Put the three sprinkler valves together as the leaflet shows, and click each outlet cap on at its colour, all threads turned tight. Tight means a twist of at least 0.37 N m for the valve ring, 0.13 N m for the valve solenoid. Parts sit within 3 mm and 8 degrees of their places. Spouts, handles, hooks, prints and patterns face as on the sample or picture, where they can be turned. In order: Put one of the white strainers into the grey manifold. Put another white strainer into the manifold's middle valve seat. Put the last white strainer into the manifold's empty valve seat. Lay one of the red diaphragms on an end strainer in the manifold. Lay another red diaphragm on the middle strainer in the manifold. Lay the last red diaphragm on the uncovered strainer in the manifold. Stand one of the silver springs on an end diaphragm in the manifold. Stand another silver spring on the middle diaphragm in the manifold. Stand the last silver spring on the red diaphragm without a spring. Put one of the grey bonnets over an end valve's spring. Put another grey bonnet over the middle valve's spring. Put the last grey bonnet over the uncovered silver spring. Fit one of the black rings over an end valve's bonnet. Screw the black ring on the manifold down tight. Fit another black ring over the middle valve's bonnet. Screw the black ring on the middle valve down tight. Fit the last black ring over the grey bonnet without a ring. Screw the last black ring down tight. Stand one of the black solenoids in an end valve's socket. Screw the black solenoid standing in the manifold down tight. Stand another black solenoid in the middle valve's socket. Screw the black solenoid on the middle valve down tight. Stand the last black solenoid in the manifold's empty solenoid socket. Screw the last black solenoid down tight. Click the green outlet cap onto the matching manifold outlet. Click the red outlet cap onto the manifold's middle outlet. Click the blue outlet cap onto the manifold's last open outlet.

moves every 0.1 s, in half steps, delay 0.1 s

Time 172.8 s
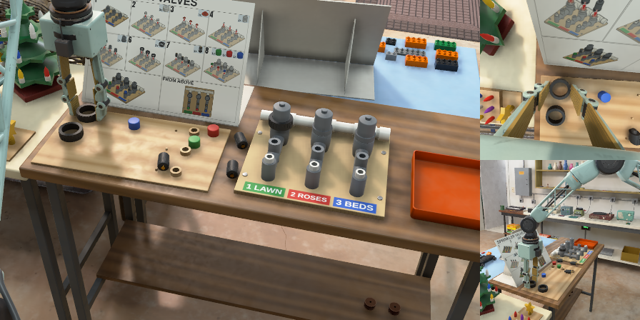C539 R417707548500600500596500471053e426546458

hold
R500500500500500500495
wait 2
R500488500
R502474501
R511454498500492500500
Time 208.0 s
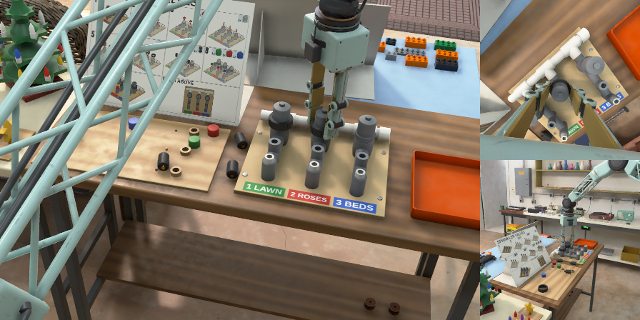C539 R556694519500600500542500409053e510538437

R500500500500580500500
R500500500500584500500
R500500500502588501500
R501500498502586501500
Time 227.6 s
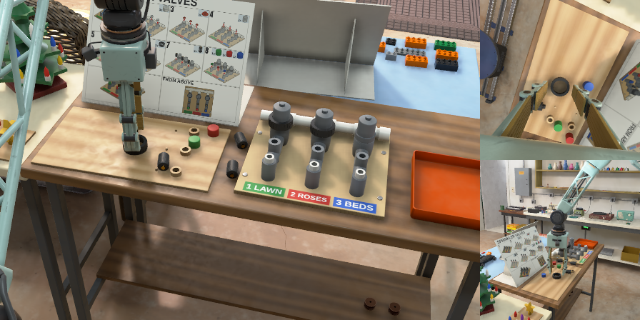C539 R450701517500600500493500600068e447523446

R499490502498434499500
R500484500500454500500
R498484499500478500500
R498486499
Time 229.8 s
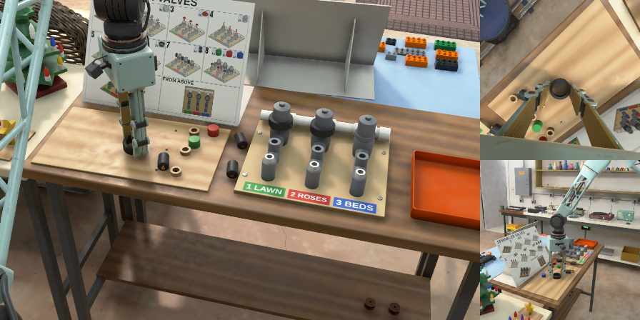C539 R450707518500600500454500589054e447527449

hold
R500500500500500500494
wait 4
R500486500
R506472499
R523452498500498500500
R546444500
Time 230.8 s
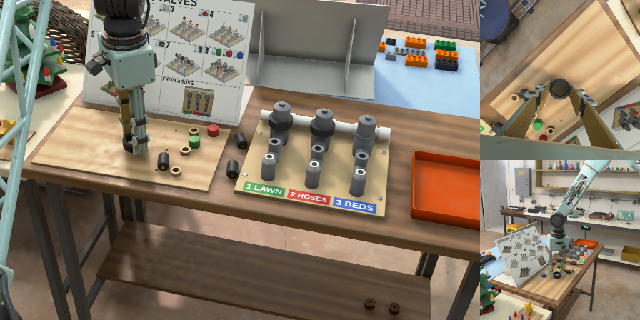C539 R450704517500600500454500589053e447525447

R573444499499496502500
R596454497497494501500
R608462498498494499500
R612462496498494499500
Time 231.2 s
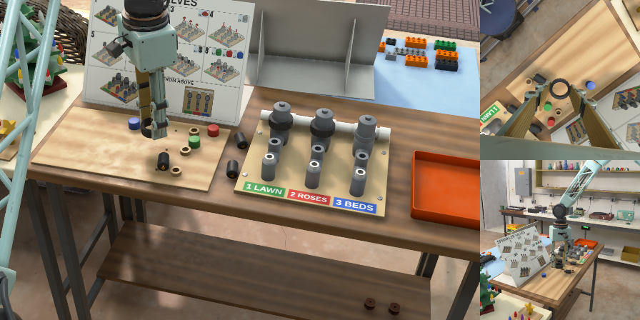C539 R464694517499600500451499587053e456518442

R610462494499494497500
R610462497499494497500
R609462496499494497500
R609464496499494497500
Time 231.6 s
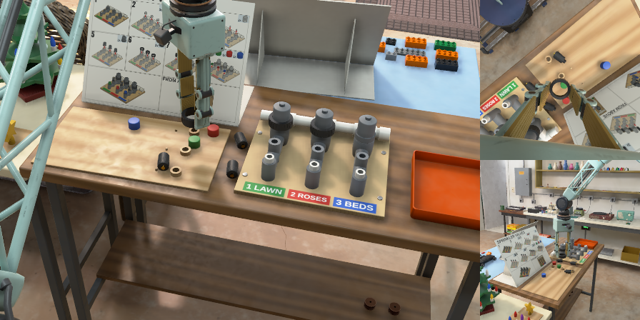C539 R487685516499600500447500585053e470515437

R609464496499492497500
R609466496501492498500
R610472497501494498500
R613478497499494497500
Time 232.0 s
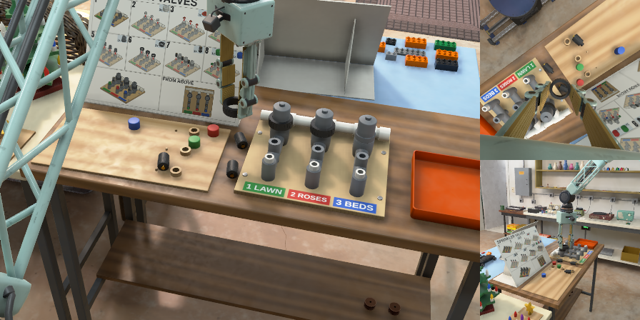C539 R510678516499600500442499582053e482514433

R613486497499494497500
R615494498499494497500
R615498498502494497500
R615502498502492497500
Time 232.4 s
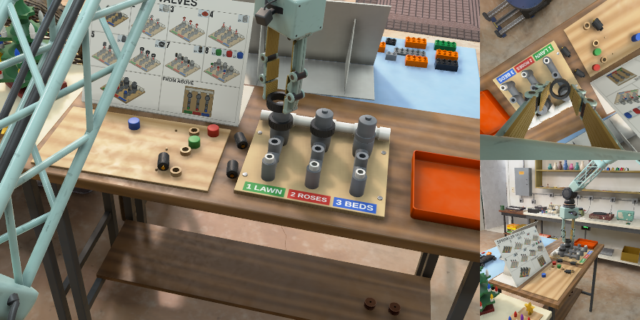C539 R534674515499600499439500579053e496518430

R616500496502494497500
R616500496501494496500
R613506497499494497500
R608508498
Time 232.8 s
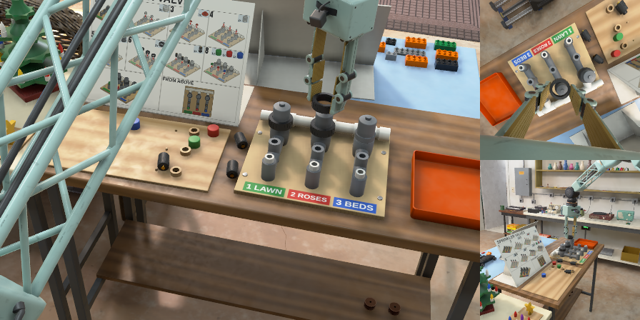C539 R558674514499600499435500576053e509525429

R592514497502498497500
R569520498502498497500
R540524501
R519522501
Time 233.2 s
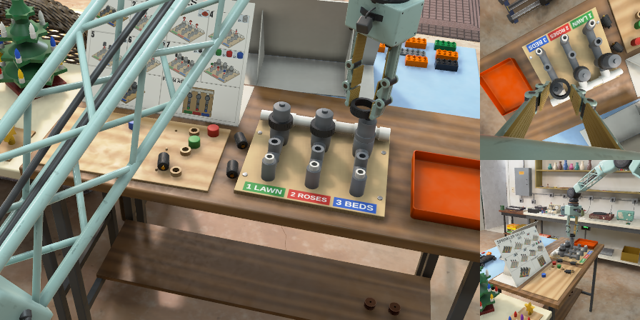C539 R577677514498600499433499574053e521535429

R504514501
hold
hold
hold
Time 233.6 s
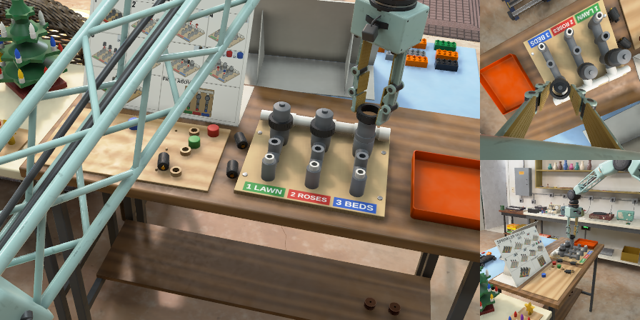C539 R580680514500600500433500574053e522537429

hold
R500504500
R498510499
R500512500
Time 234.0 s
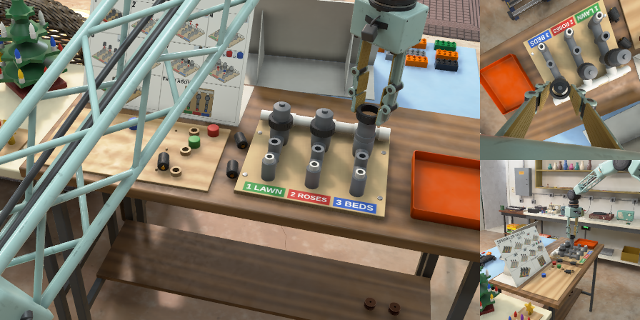C539 R580680514500600500433500574053e522537429

R500512500
R500512500
R500512500
R500512500
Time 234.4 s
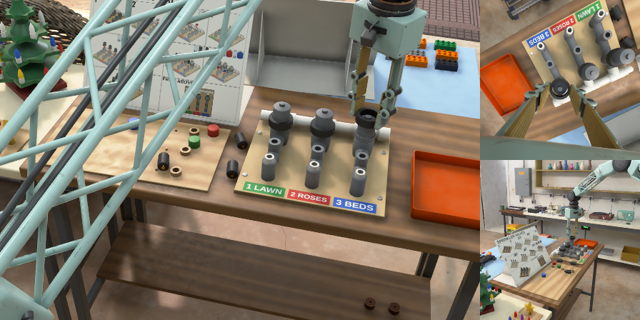C539 R580683514500600500433500574053e522538430

R500512500
R500512500
R498512499
R498512499
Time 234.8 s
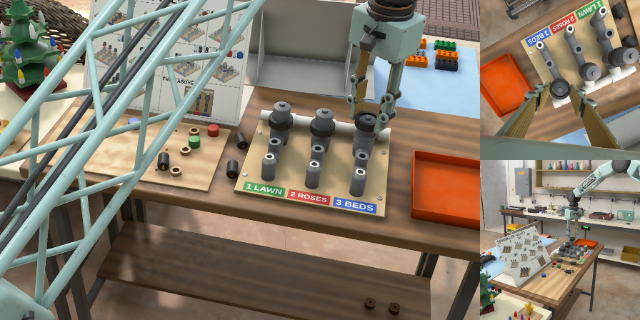C539 R580685514500600500433500574053e523540431

R500512500
R500512500
R500512500
R500512500
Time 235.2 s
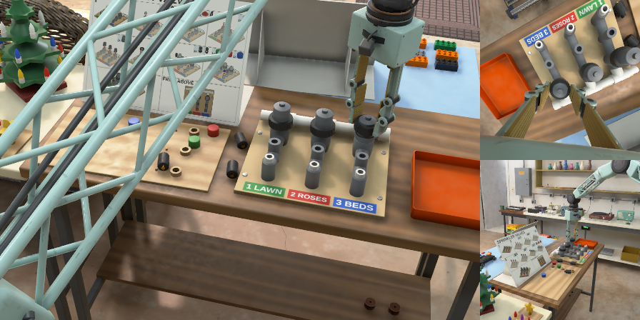C539 R579688514500600500433500574053e523541431

R500510500
R500510500
R500512500
R500512500
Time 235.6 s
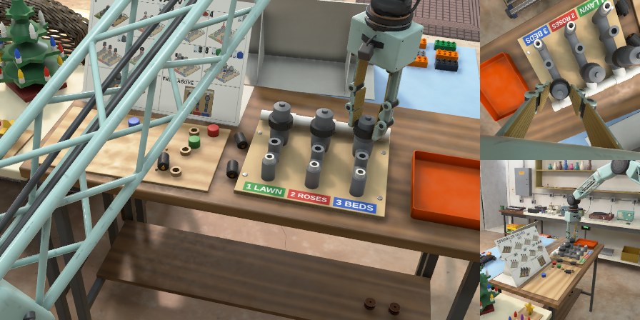C539 R579690514500600500433500574053e523542432

R500510500
R500506500
hold
hold
R500504500500528500500
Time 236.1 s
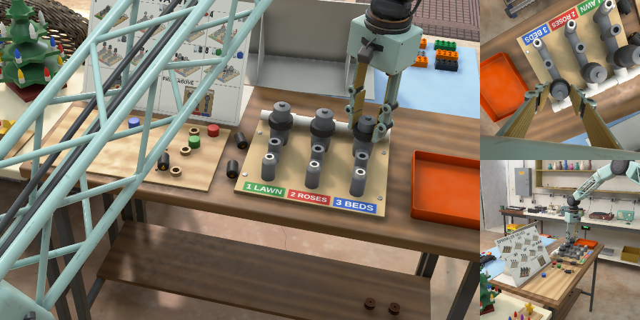C539 R580692514500600500433500574053e524543432

R500504500500556500500
R500504500500576500500
R500504500501582498500
R500504500500586500500
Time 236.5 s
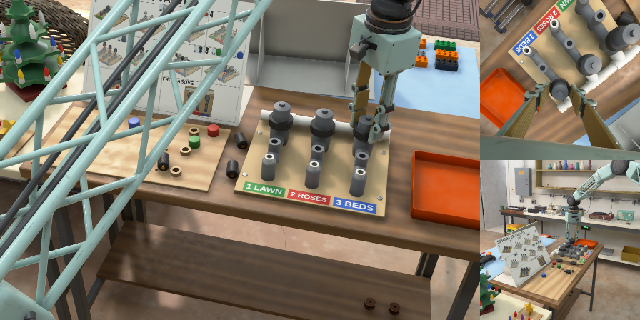C539 R580692514500600500461500592053e524543432

R499504502500586500500
R499504502500588500500
R499504502500586500500
R500504500500586500500
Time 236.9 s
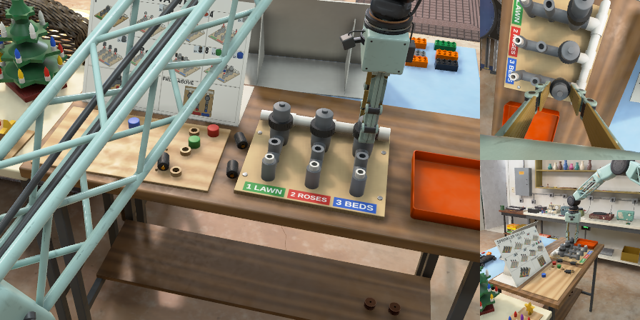C539 R580692514500600500522500598053e523543432

R500504500502586501500
R499504502500588500500
R499504502500586500500
R499504502500586500500
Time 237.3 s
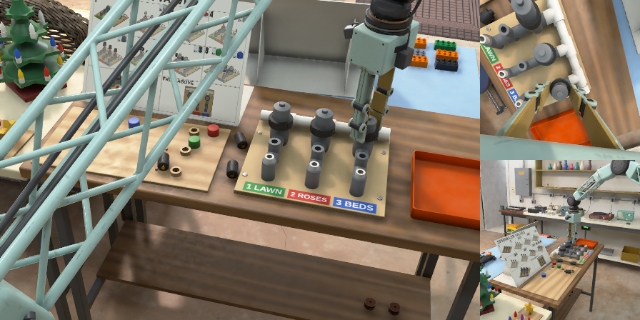C539 R579692513500600500575500566053e523543432

R499502502502586501500
R499502502503588499500
R501502503501586498500
R501502503500584500500
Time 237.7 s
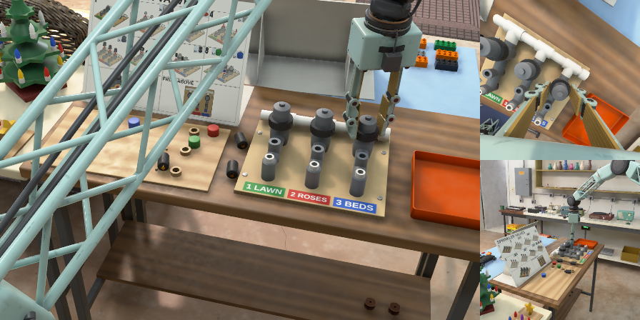C539 R579692513500600500600500509053e523543432

R501502503500584500500
R501502503503584499500
R501502503501582498500
R501502503500584500500
